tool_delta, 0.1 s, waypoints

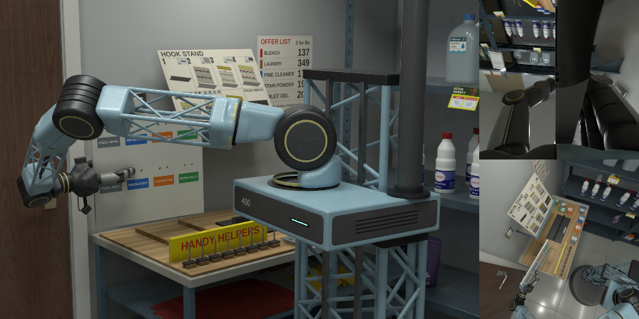R -340 396 2060, 82 -8 56, -57 -1 82, 1, tips 0 -17 174, 30 7 176, 0 8 177, -30 9 178. Base. Camera 658, 0 17 98, 100 0 0

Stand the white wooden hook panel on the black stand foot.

R499499502499499499499t500535479i500484493m500481490r500478489 B372500500
